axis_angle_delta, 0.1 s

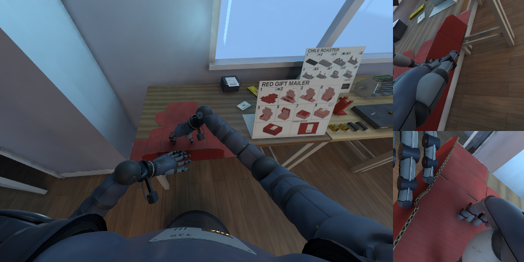R 500 110 817, 1 0 -100, -11 99 0, 83, tips 14 0 126, 21 96 127, 4 100 125, -12 101 121, -28 100 104. L 321 129 834, 5 -5 -100, -71 70 -7, 28, tips 55 -104 75, 26 -140 101, 4 -153 102, -16 -145 98, -39 -122 85. Base. Head 5 52. Camera 121 5 1405, 62 5 -79, 9 -100 0

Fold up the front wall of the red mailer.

right position: 0.0 -0.2 -1.4; rotation: -0.92 0.39 -0.07 1.3; gripper: 8.2; thumb: 0.1 -0.1 0.0; index: 0.0 0.2 0.0; middle: 0.0 -0.2 0.1; ring: 0.0 0.0 0.0; little: 0.0 0.0 0.0
left position: 1.7 0.4 1.6; rotation: 0.52 0.63 0.58 9.5; gripper: 2.7; thumb: 0.0 0.0 0.0; index: 0.0 -0.2 -0.3; middle: 0.0 0.0 0.0; ring: -0.1 0.0 0.0; little: -0.3 -0.3 -0.5
base: 0.0 0.0 0.0
